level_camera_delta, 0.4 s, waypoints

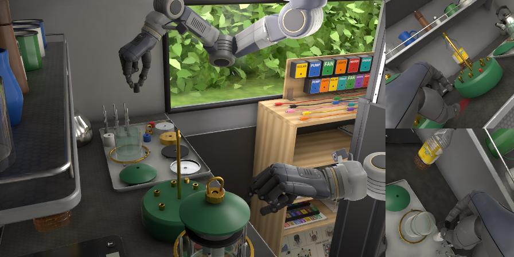R -165 268 952, -10 99 11, -76 0 -65, 4, tips 15 33 124, 16 60 125, 6 45 63, -10 42 56, -22 42 51. L 130 415 576, -64 76 6, 76 64 -7, 16, tips 15 -25 124, 15 -69 126, 6 -44 74, -10 -40 66, -21 -39 60. Base. Camera 503, 0 40 92, 100 0 0

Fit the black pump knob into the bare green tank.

R546447409499504499496t502514496i502486495m500500500r500501499l501499501 L500500501500500500501t500500500i500500500m500500500r500500500l500500499 B500500500
